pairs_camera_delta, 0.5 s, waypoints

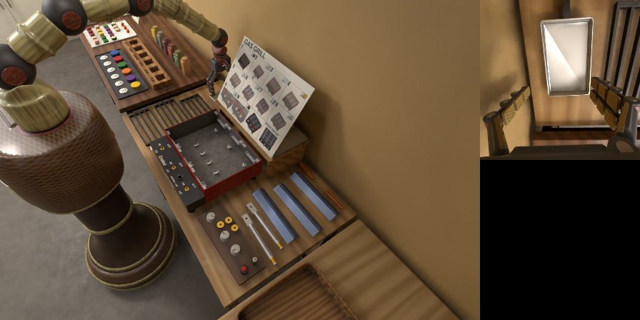R -93 -386 1445, 1 62 78, -83 44 -34, 118. Base. Camera 946, 0 -62 -78

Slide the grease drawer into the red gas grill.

position x=+10 y=+50 z=-17 rotation rx=-0.1 ry=-0.3 rz=-0.4 | base forward=+0 left=+0 turn_left=+0.0
